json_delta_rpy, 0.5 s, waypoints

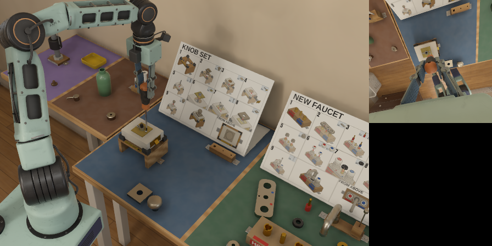R 506 -25 1101, -1 1 -100, -22 -97 -1, 31. Base. Camera -475 -615 1963, 68 31 -66, 42 -91 1

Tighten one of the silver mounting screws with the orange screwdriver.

{"arm": {"position": {"x": 2.8, "y": 3.5, "z": 0.0}, "rotation": {"roll": 0.4, "pitch": -1.4, "yaw": 67.5}, "grip": 0.00}, "base": {"forward": 0.0, "left": 0.4, "turn_left": 0.0}}
